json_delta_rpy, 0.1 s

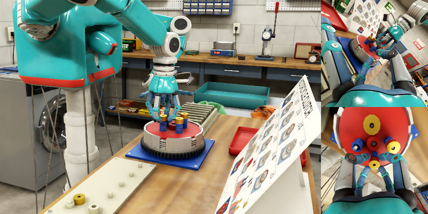R 426 -236 961, 0 -1 -100, -14 -99 1, 33, tips 0 -24 123, 22 0 122, 0 23 123, -24 0 123. L 388 -44 979, 52 -85 1, 0 2 100, 12, tips 0 13 123, 96 0 109, 0 -13 123, -93 0 111. Base. Camera 657 -1074 1242, -26 92 -28, 96 28 2

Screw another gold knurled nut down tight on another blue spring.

{"right": {"rotation": {"roll": -0.1, "pitch": 0.4, "yaw": 11.8}, "grip": 0.27}}
